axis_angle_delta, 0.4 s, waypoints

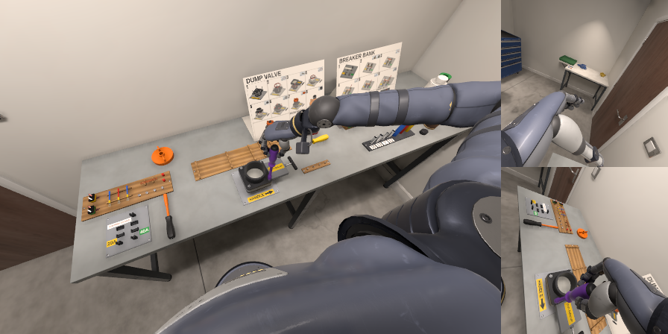R 432 -237 1116, 0 -2 -100, 72 69 -2, 20, tips 14 28 124, 24 60 125, 6 65 124, -11 43 56, -22 42 51. L 398 405 1463, 74 40 -54, 48 -88 0, 96, tips 15 12 123, 21 -106 124, 4 -106 125, -13 -107 122, -28 -104 102. Base. Head -22 57. Camera 114 -25 1614, 50 -21 -84, -38 -92 0

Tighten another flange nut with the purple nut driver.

right position: 0.2 0.0 -0.4; rotation: 0.01 -0.01 -1.00 35.2; gripper: 0.5; thumb: 0.4 2.7 -1.0; index: -0.2 -1.0 -0.4; middle: 0.0 -1.3 -0.5; ring: 0.0 0.0 0.0; little: 0.1 0.0 0.1
left position: 0.0 -0.1 0.0
base: 0.0 0.0 0.0
head: 0.1 -0.1
